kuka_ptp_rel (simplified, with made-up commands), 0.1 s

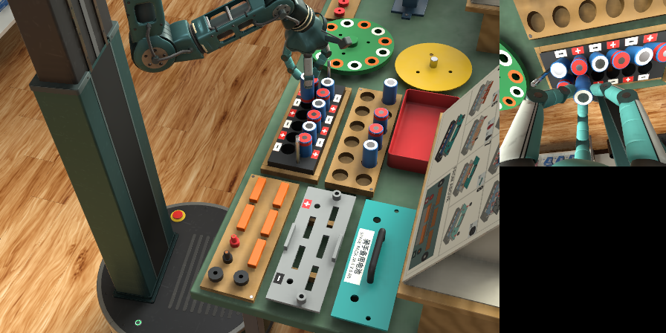R joints -24 -9 118 13 -72 160, 352 147 116, 0 -1 -100, -72 -70 1, 26, tips 0 -21 152, 19 11 152, -18 10 152. Torso joints 803. Base. Camera 563 -1014 1114, -21 64 -74, 97 22 -8

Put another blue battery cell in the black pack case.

PTP_REL {A1 -0.01, A2 -0.06, A3 -0.82, A4 0.07, A5 0.86, A6 -0.20}
GRIP(11.2)
